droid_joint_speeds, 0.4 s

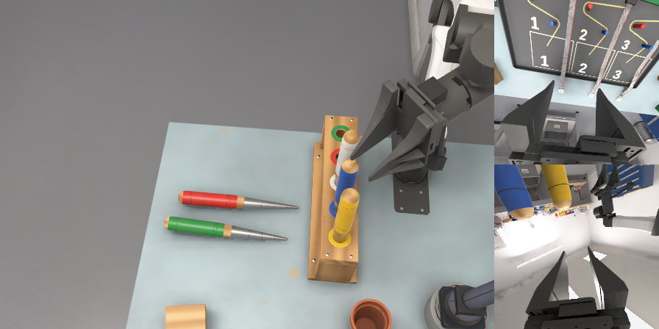R joints 80 -48 118 32 134 12, 207 -98 1139, 80 58 -15, -58 81 6, 38. L joints 1 22 77 78 91 1, 399 298 926, 6 2 -100, 0 100 2, 75. Camera 320 307 1795, 7 -51 -86, -99 -10 -2

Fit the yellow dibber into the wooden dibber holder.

[-0.01, 0.00, -0.01, 0.04, -0.11, -0.03, 0.49, 0.00, 0.00, 0.00, 0.00, 0.00, 0.00, 0.00]
